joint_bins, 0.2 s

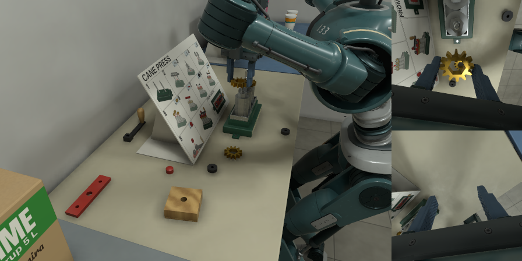R joints 114 73 -89 113 -74 109 -107, 371 -341 253, 1 0 -100, -51 -86 0, 68. L joints 119 30 -99 122 114 -83 -17, 325 74 203, 0 1 -100, -97 25 0, 53. Torso joints 339. Base. Camera 157 903 570, 30 -78 -55, -94 -34 -2

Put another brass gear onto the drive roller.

128 128 128 128 128 128 128 157 134 97 135 103 141 125 132 97 127 128 128 128
